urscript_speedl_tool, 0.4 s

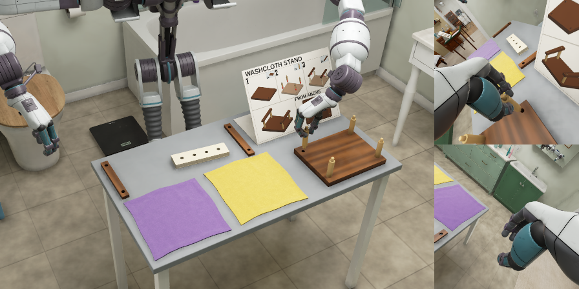R -503 1102 1310, 0 100 1, 66 0 -75, 40, tips 21 28 153, 34 88 155, 9 89 154. L 370 1294 1642, -1 100 0, 93 0 36, 11, tips 21 -41 153, 34 -73 155, 9 -71 153. Base. Camera 2221, 2 64 77, 100 -2 0

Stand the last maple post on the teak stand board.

speedl(in_tool([0.000, 0.000, 0.000, 0.00, 0.00, 0.00]), a=5) # right
rq_move(170) # right
set_thumb([0.000, 0.000, 0.000]) # right
set_index([0.000, 0.000, 0.000]) # right
set_middle([0.000, 0.000, 0.000]) # right
speedl(in_tool([-0.001, 0.001, 0.004, 0.00, 0.00, 0.00]), a=5) # left
rq_move(255) # left
set_thumb([-0.002, 0.010, 0.003]) # left
set_index([0.002, -0.004, 0.002]) # left
set_middle([0.002, -0.004, 0.004]) # left
set_base([0.000, 0.000, 0.000])
